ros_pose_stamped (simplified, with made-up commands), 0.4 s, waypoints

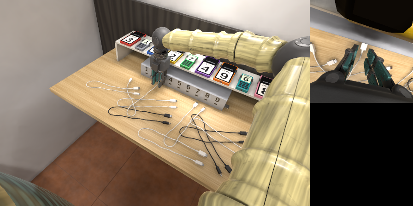R 833 -109 851, 0 0 -100, -38 -92 0, 28. Camera 145 -172 1427, 68 7 -73, 16 -98 6
pose: {position: {x: 0.8328, y: -0.1088, z: 0.8507}, orientation: {x: 0.981, y: -0.196, z: 0.003, w: 0.001}}
gripper: {position: 0.0280}

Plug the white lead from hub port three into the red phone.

pose: {position: {x: 0.8323, y: -0.0410, z: 0.8859}, orientation: {x: 0.991, y: -0.135, z: 0.003, w: 0.000}}
gripper: {position: 0.0400}
